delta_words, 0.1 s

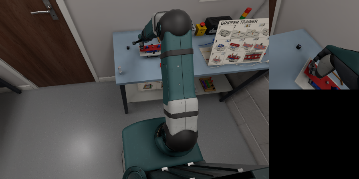R 50 664 738, 2 100 5, -17 -4 98, 8, tips 10 30 124, 16 61 126, 6 45 62. Base. Camera 751, 0 87 49, 100 0 0

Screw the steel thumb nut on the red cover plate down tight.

R right 3 tipright 1 close 8t505510498i502490497m500500499 B500500500
